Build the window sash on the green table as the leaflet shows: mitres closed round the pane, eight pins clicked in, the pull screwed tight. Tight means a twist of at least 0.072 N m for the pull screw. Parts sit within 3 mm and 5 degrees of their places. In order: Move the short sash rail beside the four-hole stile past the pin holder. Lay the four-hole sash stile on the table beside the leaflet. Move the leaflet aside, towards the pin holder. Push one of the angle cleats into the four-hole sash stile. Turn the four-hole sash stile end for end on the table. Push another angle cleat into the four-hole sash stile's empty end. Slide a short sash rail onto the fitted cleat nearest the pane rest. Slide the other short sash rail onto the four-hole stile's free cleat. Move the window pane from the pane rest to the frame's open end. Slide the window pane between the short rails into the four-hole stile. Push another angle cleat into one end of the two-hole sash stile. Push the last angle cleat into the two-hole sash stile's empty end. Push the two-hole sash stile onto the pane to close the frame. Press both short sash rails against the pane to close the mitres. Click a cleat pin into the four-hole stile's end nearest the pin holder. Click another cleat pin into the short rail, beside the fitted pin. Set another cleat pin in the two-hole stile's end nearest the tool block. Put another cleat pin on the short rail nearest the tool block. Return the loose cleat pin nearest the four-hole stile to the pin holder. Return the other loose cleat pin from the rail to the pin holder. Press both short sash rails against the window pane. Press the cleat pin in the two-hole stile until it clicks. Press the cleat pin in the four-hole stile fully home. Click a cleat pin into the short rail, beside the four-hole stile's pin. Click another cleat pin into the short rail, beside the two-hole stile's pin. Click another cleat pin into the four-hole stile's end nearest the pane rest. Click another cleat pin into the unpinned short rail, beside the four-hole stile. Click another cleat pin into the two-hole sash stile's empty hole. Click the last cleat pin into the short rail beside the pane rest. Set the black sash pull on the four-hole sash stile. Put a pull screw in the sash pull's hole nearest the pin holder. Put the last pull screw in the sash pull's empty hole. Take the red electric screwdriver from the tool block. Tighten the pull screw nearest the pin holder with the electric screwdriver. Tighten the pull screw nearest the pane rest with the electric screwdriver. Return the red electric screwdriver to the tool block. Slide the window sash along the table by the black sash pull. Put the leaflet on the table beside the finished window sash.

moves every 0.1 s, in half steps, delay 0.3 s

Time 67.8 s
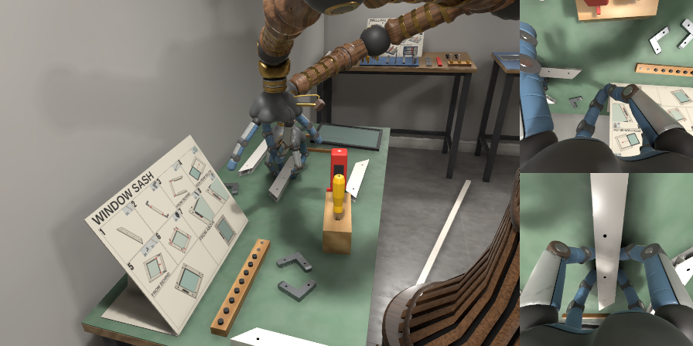C527 R518658559501600503455498589051t500464677i535503677m503535678r465498677e603560612 L508608491500600500545500411000t500507679i636500665m500492680r364500665e530500394

Rt502511496e491496488 L465602505501546502500m500505497e484570530
Rt502511496e492498490 L465616488501534502500t500497498e490576519
Rt502511496 L469618480501526502500e496578512
Rt502511496 L471612481501522504500e498572516
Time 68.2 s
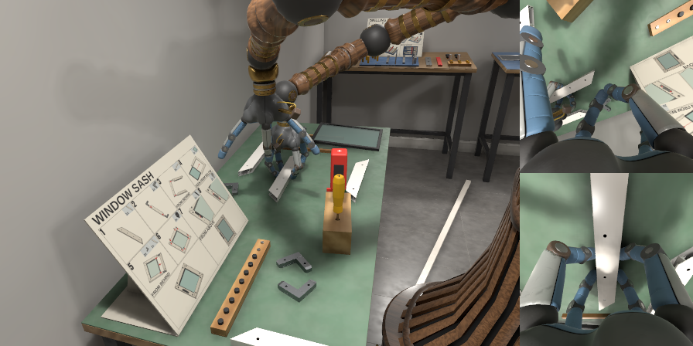C527 R518658559501600503455498589051t500465677i535503677m503535678r465498677e603560612 L501618503501600500493500400000t500507679i632500668m500492679r367500668e522504408

Rt502511496 L475604486501518504500t500498498e499568520
Rt502511496 L488580496501512502500m500504497e499554520
Rt502511495 L500556504
Rt502511495 L504528505
